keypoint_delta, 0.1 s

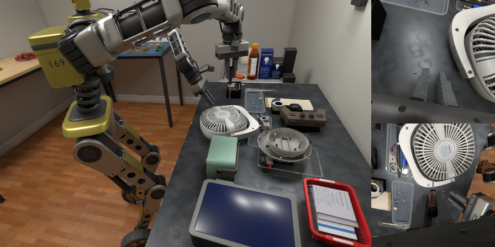R 150 314 764, 0 100 1, -99 0 -16, 14. L 81 474 848, 52 84 -14, -27 0 -96, 16. Base. Camera 1271, -5 57 82, 100 8 0

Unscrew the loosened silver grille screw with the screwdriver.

R503515497485500495512500503 L480484501541466491540466491 B500500500
